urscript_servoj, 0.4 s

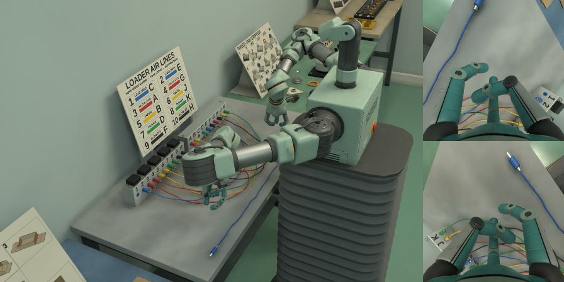R joints 97 45 -116 137 -148 117 128, 367 -282 90, 12 -39 -91, -27 87 -41, 28, tips 0 28 102, 17 9 146, -16 10 146. L joints 94 55 -113 138 -153 118 111, 368 327 90, 14 37 -92, 36 85 40, 28, tips 0 -28 102, 17 -9 146, -16 -9 147. Torso joints 396. Base. Camera -312 1406 1160, 43 -72 -54, -87 -49 -5
servoj([1.6903, 0.7773, -2.0287, 2.3830, -2.5748, 2.0399, 2.2257]) # right
rq_move(204) # right
set_thumb([0.000, 0.028, 0.102]) # right
set_index([0.017, 0.009, 0.146]) # right
set_middle([-0.016, 0.010, 0.146]) # right
servoj([1.6468, 0.9646, -1.9693, 2.4000, -2.6773, 2.0677, 1.9435]) # left
rq_move(204) # left
set_thumb([0.000, -0.028, 0.102]) # left
set_index([0.017, -0.009, 0.146]) # left
set_middle([-0.016, -0.009, 0.147]) # left
set_torso([0.396])
set_base([0.000, 0.000, 0.0000])

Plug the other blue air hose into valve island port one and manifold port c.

servoj([1.5565, 0.8679, -2.0078, 2.4408, -2.5562, 2.1500, 2.5626]) # right
set_thumb([0.000, 0.029, 0.102]) # right
set_index([0.016, 0.009, 0.146]) # right
servoj([1.5859, 1.2306, -2.0281, 2.4398, -2.7348, 2.1075, 2.0936]) # left
set_middle([-0.017, -0.009, 0.146]) # left
set_base([0.000, 0.000, 0.0001])
